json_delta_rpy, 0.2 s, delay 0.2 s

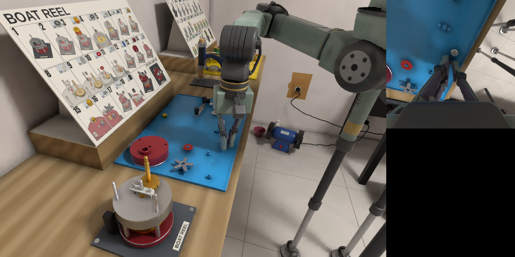R 523 22 32, 0 0 -100, -99 -11 0, 7. Camera 586 512 387, 5 -84 -55, -100 -6 1

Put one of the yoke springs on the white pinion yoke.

{"arm": {"position": {"x": 8.8, "y": 12.3, "z": 34.2}, "rotation": {"roll": -0.2, "pitch": 0.3, "yaw": -3.8}, "grip": 0.00}}
